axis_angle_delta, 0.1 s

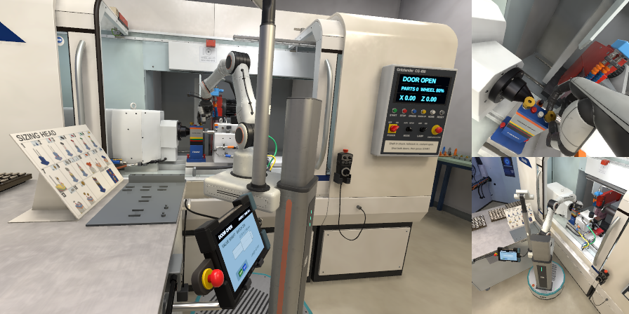R 648 -381 1163, 5 -2 -100, 65 -76 5, 5, tips 12 46 155, 34 83 158, 9 63 98, -14 59 87, -30 58 79. Base. Camera -393 911 1273, 49 -85 -20, -86 -51 4

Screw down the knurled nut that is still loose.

position: -0.1 0.0 0.0; rotation: 0.02 -0.02 -1.00 0.2; gripper: 1.2; thumb: 0.0 -0.5 0.0; index: 0.2 0.4 0.0; middle: 0.0 0.0 -0.1; ring: 0.0 0.0 0.0; little: 0.1 0.0 -0.1
base: 0.0 0.0 0.0
